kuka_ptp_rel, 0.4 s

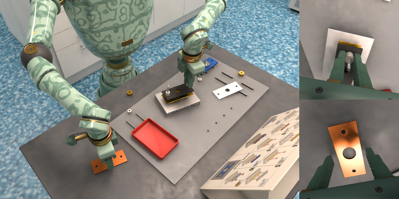R joints 78 35 -82 53 109 -96 -35, 597 -337 911, 1 1 -100, -99 16 0, 60. L joints 89 16 -91 78 116 -104 -4, 519 60 980, 0 0 -100, 99 -15 0, 15. Torso joints 370. Base. Camera 1038 -434 1668, -57 35 -74, 54 84 -2

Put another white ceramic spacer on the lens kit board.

R: PTP_REL {A1 5.63, A2 1.26, A3 -3.78, A4 15.57, A5 4.55, A6 -5.18, A7 16.80}
R: GRIP(34.0)
L: PTP_REL {A1 5.66, A2 0.62, A3 0.67, A4 1.27, A5 7.10, A6 -4.57, A7 2.61}
L: GRIP(11.3)
